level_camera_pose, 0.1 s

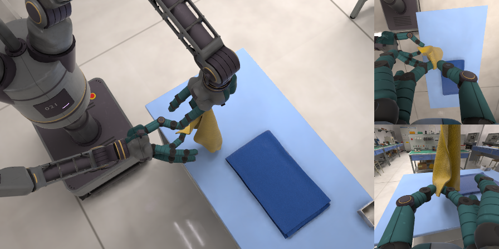R -96 1423 549, 91 17 38, 39 0 -92, 0, tips 0 -15 233, 37 124 232, 0 13 236, -37 124 232. L 20 1171 562, -9 98 17, 88 0 47, 0, tips 0 15 232, 37 -125 232, 0 -13 236, -37 -124 232. Camera 2396, -4 93 37, 100 5 0
R476856387591517538539500408000t500500500i500500500m500500500r500500500 L505793391491598517588500547000t500500500i500500500m500500500r500500500

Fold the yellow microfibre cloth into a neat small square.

Rt500519492m500472487 Lt500483492m500528487
